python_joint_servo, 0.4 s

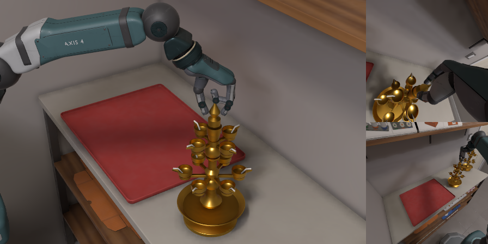R joints 36 23 56 64 0, 570 -354 319, 0 0 -100, 81 -59 0, 14, tips 17 26 125, 15 66 125, 7 44 70. Torso joints 491. Base. Camera -29 -1129 930, 46 70 -55, 83 -55 0
arm.servo_j([0.632, 0.398, 0.981, 1.116, -0.002])
arm.gripper.move(0.014)
arm.move_thumb(0.017, 0.026, 0.125)
arm.move_index(0.015, 0.066, 0.125)
arm.move_middle(0.007, 0.044, 0.070)
torso.move(0.491)
base.move(0.000, 0.000, 0.000)

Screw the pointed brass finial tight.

arm.servo_j([0.632, 0.399, 0.980, 1.117, -0.002])
arm.gripper.move(0.005)
arm.move_thumb(0.000, 0.034, 0.124)
arm.move_index(0.031, 0.059, 0.125)
